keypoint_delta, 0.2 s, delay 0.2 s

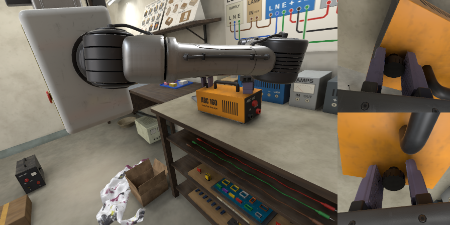R 312 252 761, 0 100 0, 49 0 87, 34. L 170 251 950, 0 100 0, 77 0 -64, 25. Base. Camera 395, -6 37 93, 99 16 0

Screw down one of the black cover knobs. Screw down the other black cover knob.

R500498500498501496502501504 L500499500510500493490500507 B500500500
